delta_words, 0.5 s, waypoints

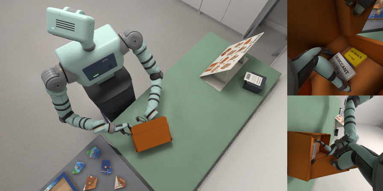R -118 995 193, 60 59 -55, 74 -16 65, 0, tips 13 37 102, 19 48 107, 3 47 104. L -22 1102 193, -19 98 -6, -22 2 97, 81, tips 13 17 100, 18 -96 100, 4 -96 101. Base. Camera 1143, -4 91 41, 100 4 0

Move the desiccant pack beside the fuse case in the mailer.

R away 1 tipaway 0t502512495i498492497m501493496 L left 45 up 8 near 12 tipnear 2 tipleft 12t500500500i500500500m500498499 B500500500
